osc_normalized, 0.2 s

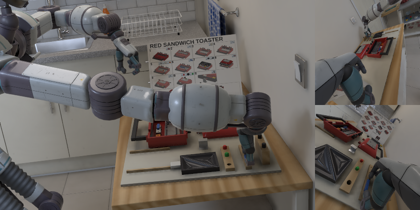R 936 -299 25, 1 2 -100, 3 100 2, 28, tips 24 24 133, 25 92 135, 9 54 93. L 515 314 178, 0 0 -100, -75 66 0, 28, tips 24 -25 134, 24 -92 136, 9 -54 92. Base. Camera 740 -1639 754, -6 93 -35, 99 2 -11

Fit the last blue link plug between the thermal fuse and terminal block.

[0.000, 0.000, 0.000, 0.000, 0.000, 0.000, 0.56, 0.000, 0.013, 0.000, 0.000, -0.013, 0.000, 0.000, 0.000, 0.000, 0.000, 0.000, 0.000, 0.000, 0.000, 0.000, 0.53, 0.000, 0.000, 0.000, 0.000, 0.000, 0.000, 0.000, 0.000, 0.000, 0.000, 0.000, 0.000]
